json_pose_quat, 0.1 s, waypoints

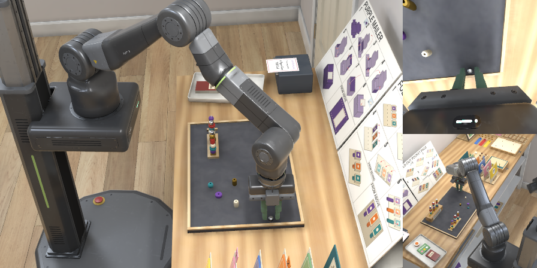R 596 -388 32, 0 0 -100, 100 8 0, 21. Camera 597 -1517 1244, -11 76 -64, 99 9 -6
{"arm": {"position": [0.596, -0.388, 0.032], "rotation": [0.001, -0.677, -0.736, -0.001], "gripper": 0.021}}

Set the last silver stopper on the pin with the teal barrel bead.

{"arm": {"position": [0.596, -0.387, 0.025], "rotation": [0.002, -0.680, -0.733, -0.001]}}
